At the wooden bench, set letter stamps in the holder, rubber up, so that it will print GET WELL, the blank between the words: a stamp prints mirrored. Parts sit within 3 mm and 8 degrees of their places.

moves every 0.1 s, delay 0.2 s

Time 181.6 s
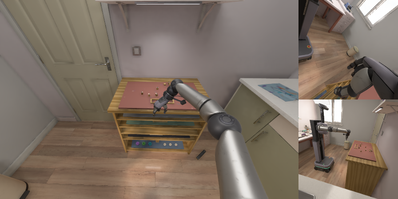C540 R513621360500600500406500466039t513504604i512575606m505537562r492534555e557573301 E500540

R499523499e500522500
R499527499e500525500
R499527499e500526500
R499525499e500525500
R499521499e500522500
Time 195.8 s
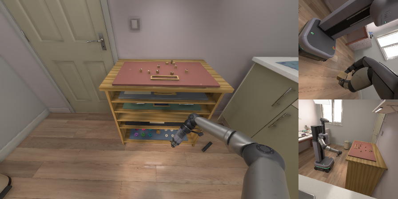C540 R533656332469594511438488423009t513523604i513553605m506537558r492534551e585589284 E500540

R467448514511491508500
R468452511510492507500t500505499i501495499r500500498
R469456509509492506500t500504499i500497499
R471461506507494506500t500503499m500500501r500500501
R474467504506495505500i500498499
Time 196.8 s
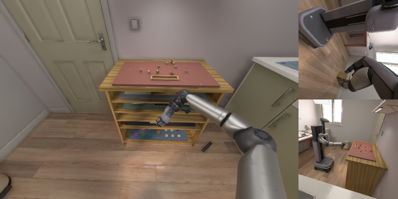C540 R510620342449582524457500410009t513523605i513553606m505537558r492535552e578578291 E500540

R499499500i500496499
Rt500503499i500497499m499500501
Rr500499501
Rm499500502
Rt500502500i500498500
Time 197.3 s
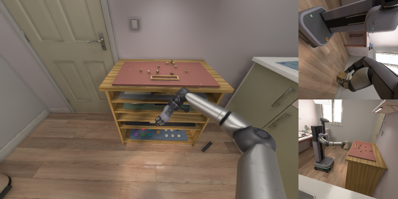C540 R509619343448582524458500409009t513524605i513553605m506537558r492535552e577578292 E500540

R499499498r500500501
Rm500500501
hold
Rr500500501
hold
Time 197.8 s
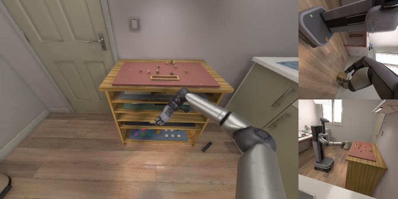C540 R509619342448582524458500409009t513523605i513553606m505537560r492534554e577578292 E500540

hold
R499498500
R499495500m500500501e500498500
R498489499e500492500
R499483499e500485500
R499476499e500479500
R499472499e500476500
R499472499e501476499
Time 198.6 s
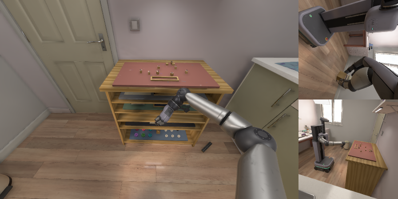C540 R509618342448582524458500409009t513523605i513553606m505536561r492534554e577578291 E500540

R499473499e500475500
R499474499e500475500
R499475500e500475500
R499474500e500474500
R499472499e500472500
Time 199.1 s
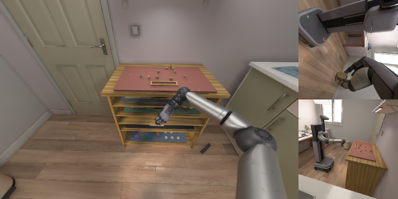C540 R509617342448582524458500409009t513523605i513553606m505536561r492534554e577577291 E500540

R499471499e500471500
R499470499e500471500
R499472499e500473500
R499474499e500475500
R499477499e501478499
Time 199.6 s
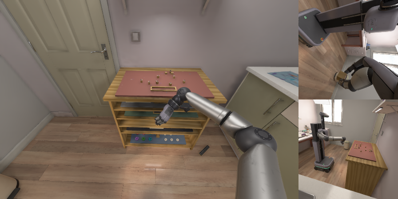C540 R509617342448582524458500409009t513523605i513553606m505536561r492534554e577578291 E500540

R499476500e500477500
R499475500e500475500
R499472499e500472500
R499471499e500471500
R499470499e500471500
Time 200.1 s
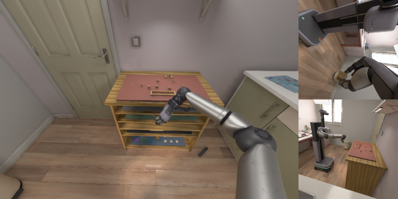C540 R509617342448582524458500409009t513523605i513553606m505536561r492534554e577578291 E500540

R499471499e500472500
R499473499e500473500
R499475499e500475500
R499479499e501478499
R499484499e500482500
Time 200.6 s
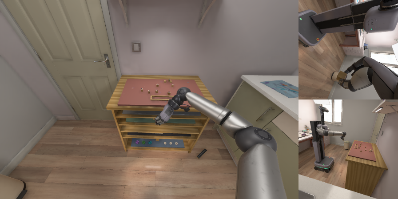C540 R509617342448582524458500409009t513523605i513553606m505536561r492534554e577578291 E500540

hold
hold
hold
hold
B502500500
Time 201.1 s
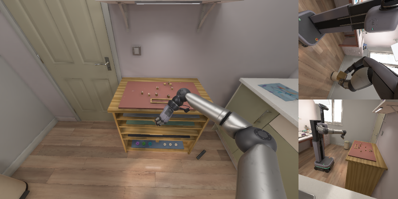C540 R509618342448582524458500409009t513523605i513553606m505536561r492534554e577578291 E500540

B508499500
B517498500
B527496500
B536495500
B544494500
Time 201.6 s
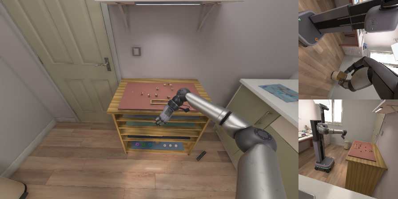C540 R509618343448582525458500409009t513523605i513553606m505536561r492534554e577578291 E500540

B551493500
B557492501
B561492501
B565492500
B567491500
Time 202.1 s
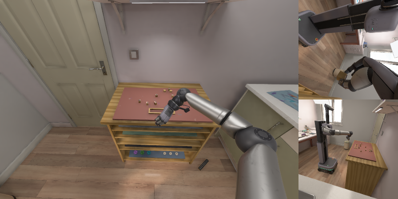C540 R509618342448582525458500409009t513523605i513553606m505536561r492534554e577578288 E500540

B567491500
B565491500
B563491500
B560492501
B555493501
